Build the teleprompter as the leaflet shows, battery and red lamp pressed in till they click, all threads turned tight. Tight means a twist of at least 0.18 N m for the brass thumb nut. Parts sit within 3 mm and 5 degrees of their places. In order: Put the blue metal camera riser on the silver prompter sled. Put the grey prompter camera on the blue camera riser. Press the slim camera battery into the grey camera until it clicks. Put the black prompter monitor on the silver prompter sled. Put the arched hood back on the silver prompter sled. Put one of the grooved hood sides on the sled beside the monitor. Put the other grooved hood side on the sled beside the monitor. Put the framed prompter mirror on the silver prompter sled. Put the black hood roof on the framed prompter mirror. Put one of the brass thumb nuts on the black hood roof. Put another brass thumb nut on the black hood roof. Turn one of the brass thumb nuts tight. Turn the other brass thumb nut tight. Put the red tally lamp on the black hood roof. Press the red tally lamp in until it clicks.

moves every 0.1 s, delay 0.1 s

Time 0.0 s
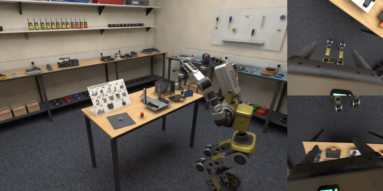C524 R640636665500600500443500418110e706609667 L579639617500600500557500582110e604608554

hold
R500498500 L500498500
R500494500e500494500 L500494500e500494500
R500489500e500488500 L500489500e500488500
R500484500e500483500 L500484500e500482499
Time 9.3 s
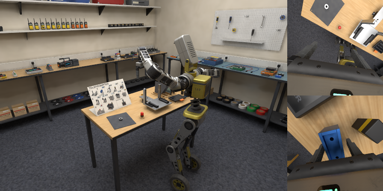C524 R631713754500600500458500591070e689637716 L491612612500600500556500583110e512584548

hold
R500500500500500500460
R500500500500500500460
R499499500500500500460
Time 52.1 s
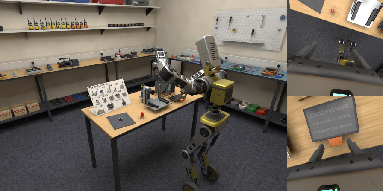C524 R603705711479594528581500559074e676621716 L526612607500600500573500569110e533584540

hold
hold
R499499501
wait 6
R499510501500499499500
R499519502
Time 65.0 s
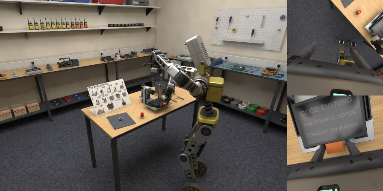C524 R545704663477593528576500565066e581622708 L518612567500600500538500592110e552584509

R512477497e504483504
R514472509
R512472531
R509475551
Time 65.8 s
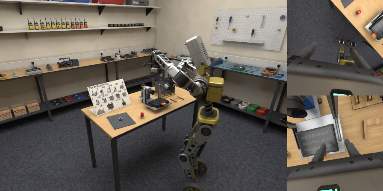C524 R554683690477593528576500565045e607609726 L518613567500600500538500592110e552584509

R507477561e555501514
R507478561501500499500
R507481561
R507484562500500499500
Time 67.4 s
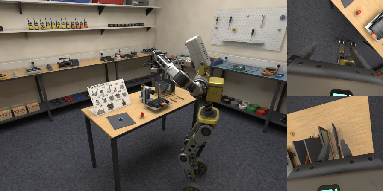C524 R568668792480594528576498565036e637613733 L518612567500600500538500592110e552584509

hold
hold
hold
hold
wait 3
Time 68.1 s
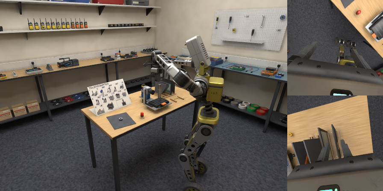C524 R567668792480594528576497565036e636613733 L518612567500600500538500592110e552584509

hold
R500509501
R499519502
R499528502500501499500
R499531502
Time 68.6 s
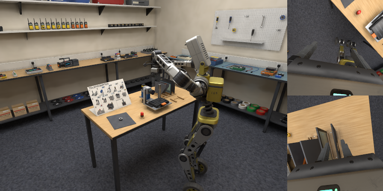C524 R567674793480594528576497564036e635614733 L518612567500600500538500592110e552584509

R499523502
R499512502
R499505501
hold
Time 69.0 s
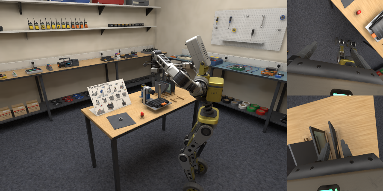C524 R567683794481594528577497564036e632617733 L518612567500600500538500592110e552584509

hold
R501500500500500500464
hold
hold
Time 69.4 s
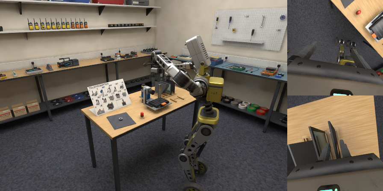C524 R567683794481594528577497564015e632618733 L518612567500600500538500592110e552584509

hold
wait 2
R500492500
R500483500
R500469500
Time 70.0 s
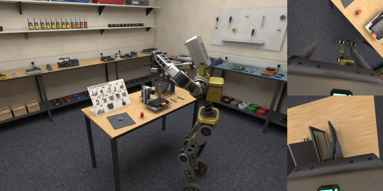C524 R567682794481594528577497564005e633617733 L518612567500600500538500592110e552584509

R500457500
R499445500
R499439499
R498437499e491476495
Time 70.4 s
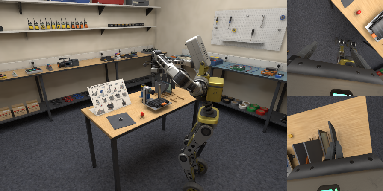C524 R567664794481594528577497564005e634612733 L518612567500600500538500592110e552584509

R497439497500498500500
R492446491499495499500
R485457483499492498500
R476470473499488497500
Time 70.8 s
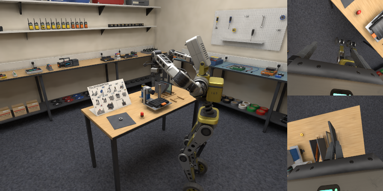C524 R565638792480594527574497567005e629603731 L518612567500600500538500592110e552584509

R470481465498484497500
R463491457497480497500
R459498452497477497500
R458500449498476497500
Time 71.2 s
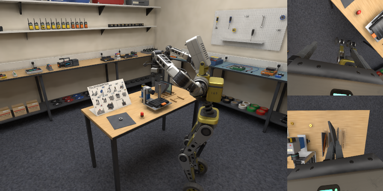C524 R552629778479596519557496582005e621598728 L518612567500600500538500592110e552584509

R458500449498476498500
R458500449497476499500
R458501449497476499500e468495484
R458500449498476500500
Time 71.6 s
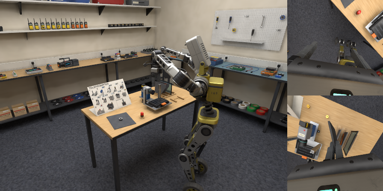C524 R534629755477597508523498597005e610597724 L518612567500600500538500592110e552584509

R460499449498476501500
R465499447498476501500
R471500445498476502500
R480499441498477503500
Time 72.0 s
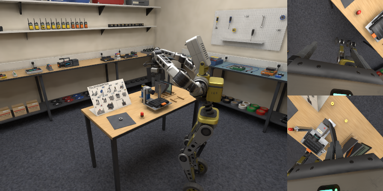C524 R516629733476597496486501599005e596596715 L518612567500600500538500592110e552584509

R487499438498477503500
R493498435498476504500
R497499436498477504500
R500499450498482503500e499496497
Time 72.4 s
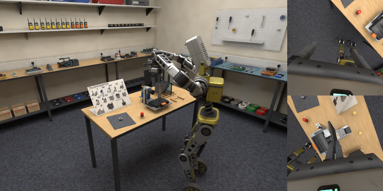C524 R509629706474595485452501588005e593596713 L518612567500600500538500592110e552584509

R501499466499488502500e499496497
R500499483499494502500
hold
hold
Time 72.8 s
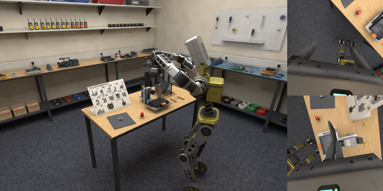C524 R509629690474594478436500577005e592595712 L518612567500600500538500592110e552584509

hold
hold
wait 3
R502502499
R503504498501500500500
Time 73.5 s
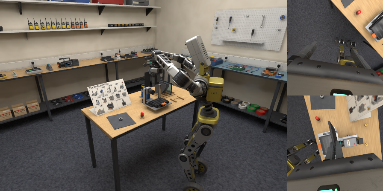C524 R509629690474594478436500577005e592595712 L518612567500600500538500592110e552584509

R503506499
R501506500
R500506500
R500505500
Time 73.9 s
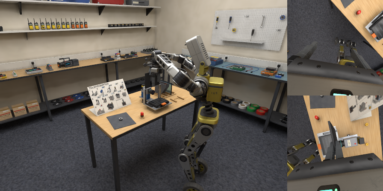C524 R509632689474594478436500577005e593596713 L518612567500600500538500592110e552584509

R500503500
hold
hold
R500509500
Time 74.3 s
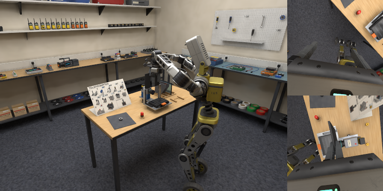C524 R509633689474594478436500577005e593597714 L518612567500600500538500592110e552584509

R500520500
R501532501
R501541501
R500545500
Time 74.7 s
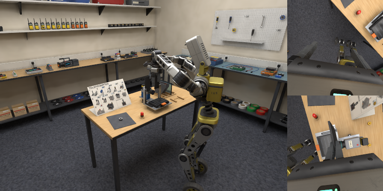C524 R510643689474594478436500577005e594600716 L518612567500600500538500592110e552584509

R500545501
R501545501
R501543500
R501534500
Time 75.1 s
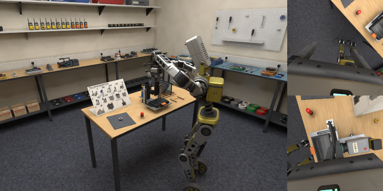C524 R509663689474594478436500577005e594609719 L518612567500600500538500592110e552584509

R500522501e498507500
R500512501e498501499
R501506501
hold
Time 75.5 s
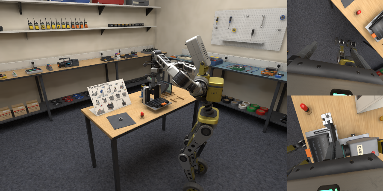C524 R509672689474594478436500577005e593613719 L518612567500600500538500592110e552584509

hold
hold
R501502501500500499524
hold
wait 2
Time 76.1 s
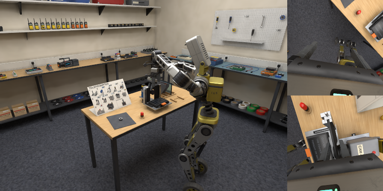C524 R510673690474594478436500577029e593613719 L518612567500600500538500592110e552584509

R499499499
hold
hold
hold
R500491500
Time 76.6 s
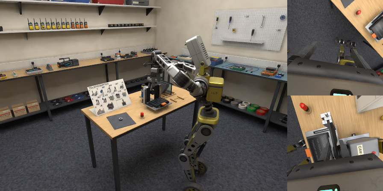C524 R509673689475594478436500577029e593613719 L518612567500600500538500592110e552584509

R501482501500501500500
R504474508500506499500
R508471519501512498500
R515476536501522496500
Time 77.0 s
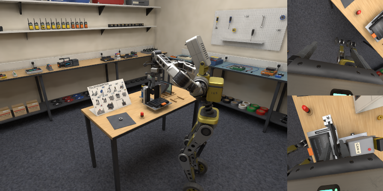C524 R510666691474594479439501579029e594610719 L518612567500600500538500592110e552584509

R522484550501532495500
R525490557502536495500
R525494558502537496507
R524499556502537498500e526495510
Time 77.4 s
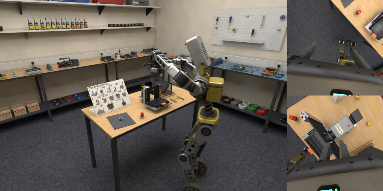C524 R519658710474596492477502597029e605605724 L518612567500600500538500592110e552584509

R523504555502536500500e525497509
R524510555502536501500
R524516556502536502500
R524520555502535504500
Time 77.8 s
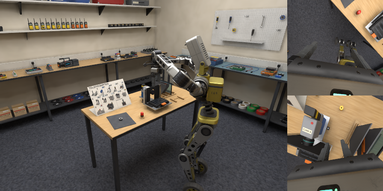C524 R530659735475596509532500595036e616605728 L518612567500600500538500592110e552584509

R523521552502533505500
R518516540502526504500
R511510525502517503500
R505505512501508502500
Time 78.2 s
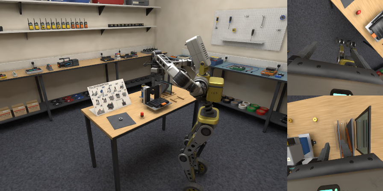C524 R540668756477595523572501569036e623609731 L518612567500600500538500592110e552584509

hold
hold
hold
hold
hold
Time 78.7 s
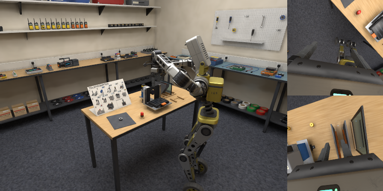C524 R541669759477594525577502564036e624610732 L518612567500600500538500592110e552584509

hold
R499500499
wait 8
R501500501
hold
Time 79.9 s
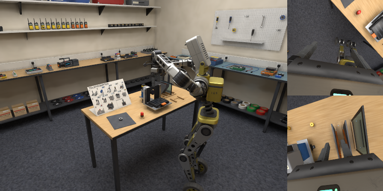C524 R541669759477594525577502564036e624610732 L518612567500600500538500592110e552584509

hold
hold
R499509500
R499519500
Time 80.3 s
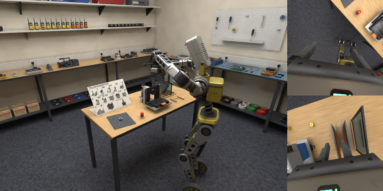C524 R541669759477594525577502564036e624610732 L518612567500600500538500592110e552584509

R498527501500500501500e497505500
R497530502
R498523501
R499513501
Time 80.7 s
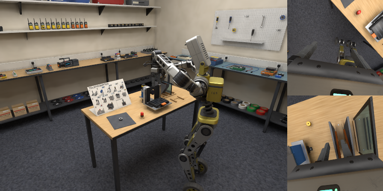C524 R540681760476594525577502564036e622613732 L518612567500600500538500592110e552584509

hold
hold
R500500500499500500464
hold
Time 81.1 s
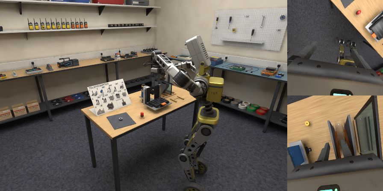C524 R540683760476594525577503564036e621614732 L518612567500600500538500592110e552584509

R500500500500500500500
hold
hold
hold
hold
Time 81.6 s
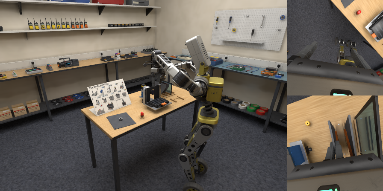C524 R540683760476594524577503564005e621614732 L518612567500600500538500592110e552584509

R500492500
R500483499
R496471494
R490462487
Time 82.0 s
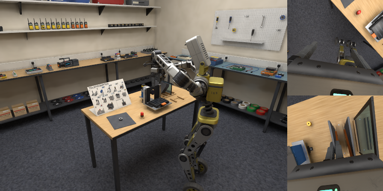C524 R540678759476594525577503564005e622613732 L518612567500600500538500592110e552584509

R480456476
R473453467
R471452463e474475486
R472453462
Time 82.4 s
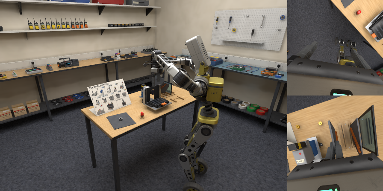C524 R530659748476594524577503564005e617606729 L518612567500600500538500592110e552584509

R472453463501500499500
R472453464
R472454463
R474457461
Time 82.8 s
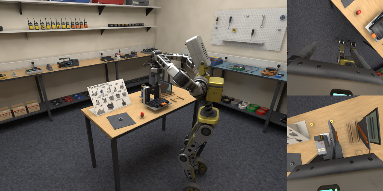C524 R518638732477594525577501564005e604596720 L518613567500600500538500592110e552584509

R478464457
R482474452
R488486447
R494495442
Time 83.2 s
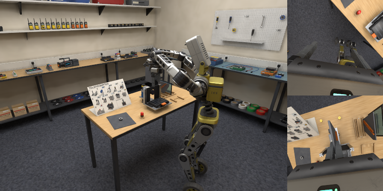C524 R509624712477594525577502564005e592588708 L518612567500600500538500592110e552584509

R498503439501500499500e489491479
R500507436e488490476
R501509434
R502508437
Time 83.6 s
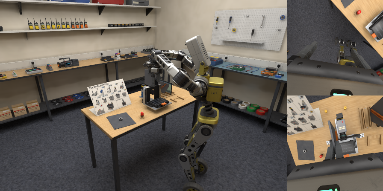C524 R507626685478594527577500564005e587584699 L518612567500600500538500592110e552584509

R501507449
R500504464
R500502482
hold
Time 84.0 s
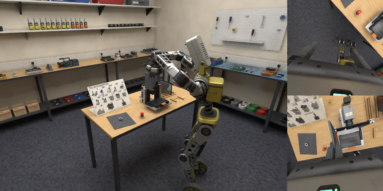C524 R508629665478594526577500564005e581583689 L518612567500600500538500592110e552584509

hold
hold
R500500500
hold
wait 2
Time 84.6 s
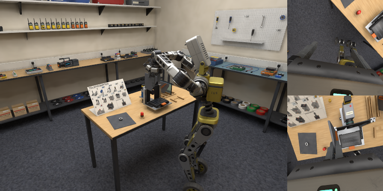C524 R508629665478594526577500564005e581583689 L518612567500600500538500592110e552584509

hold
R502501499500500499500
R503503498
R502505498
R501506499
R500506500
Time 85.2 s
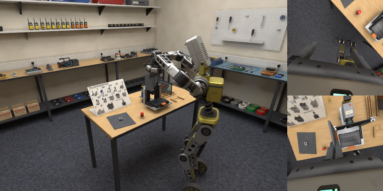C524 R508630664478594526577500564005e581583689 L518612567500600500538500592110e552584509

R500506500
hold
R499506501499499499500
hold
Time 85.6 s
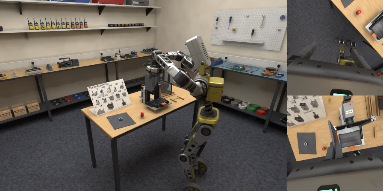C524 R509631664478594527577500564005e581583689 L518612567500600500538500592110e552584509

hold
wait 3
R499503501
R499500501499500499500
R499498501
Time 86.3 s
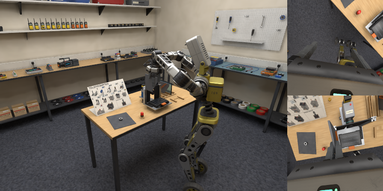C524 R508631664478594526576500565005e581583689 L518612567500600500538500592110e552584509

R499496500500500500500
R500496499
hold
R500502500
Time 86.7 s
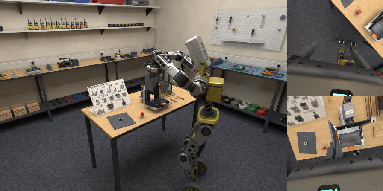C524 R508630664478594526576500565005e581583689 L518612567500600500538500592110e552584509

R500505500
R500506501
R500505501
R500503500
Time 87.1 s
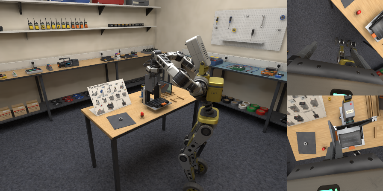C524 R508632664478594526576500565005e581584689 L518612567500600500538500592110e552584509

hold
hold
hold
R501508500
R501518500
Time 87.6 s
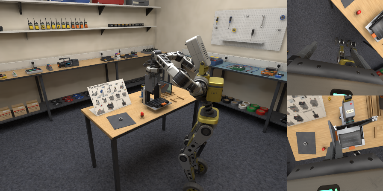C524 R508633664478594526576500565005e581584689 L518612567500600500538500592110e552584509

R500530500
R500539500
R500543500
R501543500
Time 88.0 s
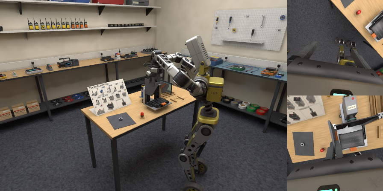C524 R508645664478594526576500565005e579589692 L518612567500600500538500592110e552584509

R501543500e494515502
R501541500
R501530500
R501517500
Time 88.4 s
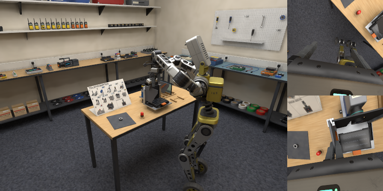C524 R508664664478594526576500565005e576596693 L518613567500600500538500592110e552584509

R500509500
R500507500
R500505500
R501503500
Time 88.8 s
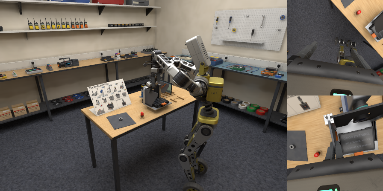C524 R508670664478594526576500565005e575599693 L518612567500600500538500592110e552584509

R501502500
hold
hold
hold
